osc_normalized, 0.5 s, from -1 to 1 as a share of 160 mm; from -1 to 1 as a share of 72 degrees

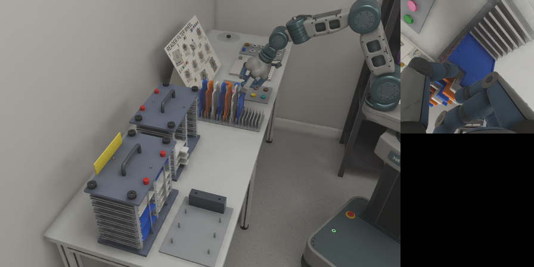R 327 -616 162, 22 -38 -90, 86 51 0, 42, tips 0 -33 157, -12 0 137, 0 28 157, 23 0 98. Base. Camera 1333 257 951, -52 -59 -62, -75 66 1

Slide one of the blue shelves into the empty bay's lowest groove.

[0.000, -0.002, -0.002, 0.000, 0.000, 0.000, 0.89, 0.000, 0.116, -0.006, 0.000, 0.000, 0.000, 0.000, -0.112, -0.040, 0.000, 0.000, 0.000, 0.000, 0.000, 0.000]
